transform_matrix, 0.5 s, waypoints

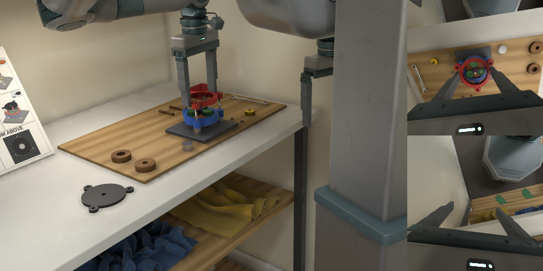R 415 -317 31, 0 0 -100, 0 100 0, 128. L 574 -27 105, 0 0 -100, -38 92 0, 91. Base. Camera -481 467 486, 83 -39 -39, -45 -89 -7
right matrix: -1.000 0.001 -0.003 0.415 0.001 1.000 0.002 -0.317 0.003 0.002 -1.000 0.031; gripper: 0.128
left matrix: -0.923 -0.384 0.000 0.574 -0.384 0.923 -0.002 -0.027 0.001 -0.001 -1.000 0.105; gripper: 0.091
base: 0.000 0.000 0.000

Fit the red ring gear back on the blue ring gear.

right matrix: -1.000 0.001 -0.002 0.415 0.001 1.000 0.001 -0.317 0.002 0.001 -1.000 0.032
left matrix: -0.923 -0.384 0.000 0.575 -0.384 0.923 -0.002 -0.027 0.001 -0.001 -1.000 0.092; gripper: 0.087
